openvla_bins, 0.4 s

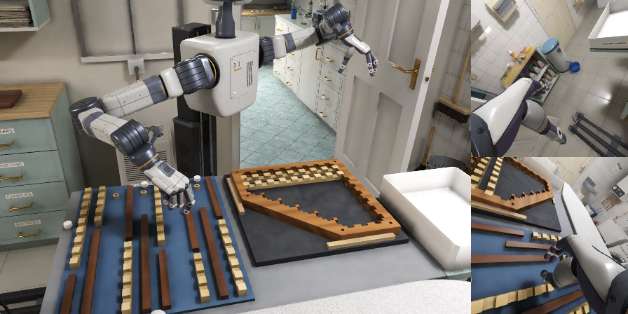R -154 133 1029, 1 88 47, 95 15 -29, 23, tips 15 28 124, 23 66 125, 6 66 125, -10 40 66, -21 39 60. L 462 -327 1489, 0 88 47, -95 -15 27, 96, tips 15 12 123, 21 -106 124, 4 -106 125, -13 -107 122, -28 -104 102. Base. Camera 700, 1 -88 -48

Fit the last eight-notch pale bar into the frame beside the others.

53 128 127 128 93 110 62 128 128 128 128 128 128 128 128 128 128 128 128 128 128 128 128 128 128 128 128 128 255 128 128 128 128 128 128 128 128 128 128 128 128 128 128 128 128 128 128
